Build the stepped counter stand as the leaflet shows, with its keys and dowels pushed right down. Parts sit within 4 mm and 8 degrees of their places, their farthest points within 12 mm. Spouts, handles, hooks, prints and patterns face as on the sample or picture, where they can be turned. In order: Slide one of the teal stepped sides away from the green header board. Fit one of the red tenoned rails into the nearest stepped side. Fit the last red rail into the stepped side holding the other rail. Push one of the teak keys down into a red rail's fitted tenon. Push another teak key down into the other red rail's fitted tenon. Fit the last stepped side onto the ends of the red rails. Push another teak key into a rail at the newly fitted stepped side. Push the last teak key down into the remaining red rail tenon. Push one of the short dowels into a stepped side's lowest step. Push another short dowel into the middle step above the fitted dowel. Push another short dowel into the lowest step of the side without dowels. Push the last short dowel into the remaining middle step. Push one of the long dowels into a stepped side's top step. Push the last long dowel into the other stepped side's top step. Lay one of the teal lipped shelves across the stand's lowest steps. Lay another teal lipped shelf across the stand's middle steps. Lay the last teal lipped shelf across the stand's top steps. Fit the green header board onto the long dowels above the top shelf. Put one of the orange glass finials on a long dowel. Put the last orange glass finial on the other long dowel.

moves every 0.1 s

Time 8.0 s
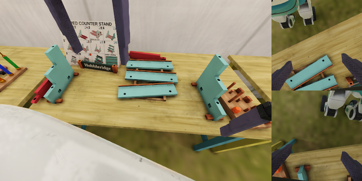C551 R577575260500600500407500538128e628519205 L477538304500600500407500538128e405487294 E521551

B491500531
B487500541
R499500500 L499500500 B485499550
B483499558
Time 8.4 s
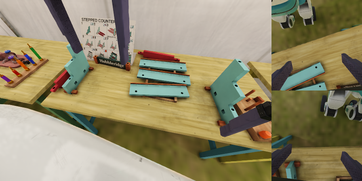C551 R577575260500600500407500538128e628519204 L477538305500600500407500538128e407487296 E521551

R500500501 L499500499 B481499564
B479499569
B477498574
B477498577
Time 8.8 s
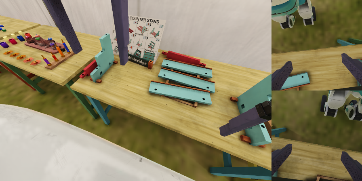C551 R577575260500600500407500538128e628519204 L477538304500600500407500538128e407487297 E521551

B477498579
B477498579
B477498577
B477499574
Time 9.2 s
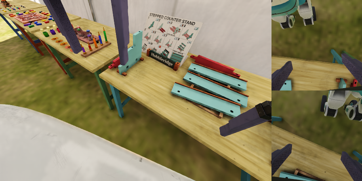C551 R577575260500600500407500538128e629519204 L477538304500600500407500538128e407487297 E521551

B479499570
B481499565
R500500500 B483499559
B484499551
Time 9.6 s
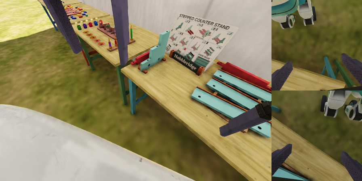C551 R577575260500600500407500538128e628519205 L477538304500600500407500538128e406487296 E521551

B487499542
L501500500 B490500532
B494500523
R501500500 L501500501 B497500513
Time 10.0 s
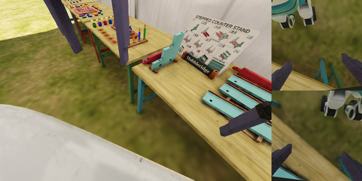C551 R577575260500600500407500538128e628519206 L477538304500600500407500538128e405487294 E521551

L501500501 B501500506
B509500508
B520500519
L500501502 B531501531
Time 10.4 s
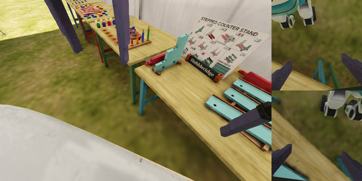C551 R577575260500600501407500538128e627519204 L477538305500600500407500538128e405487294 E521551

B541502541
B549502549
L499500501 B556503556
R500501501 B561504561
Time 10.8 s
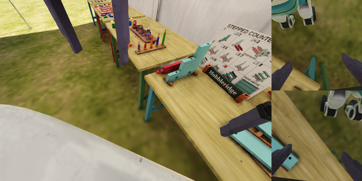C551 R577575260500600500407500538128e627519200 L477538304500600500407500538128e405487293 E521551

B564504564
R499500501 B565504566
B565504565
B562504563
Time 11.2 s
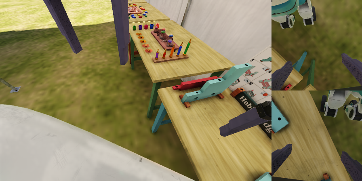C551 R576575260500600500407500538128e626519200 L477538304500600500407500538128e405487292 E521551

B558503558
B552502552
B544502544
B535502536
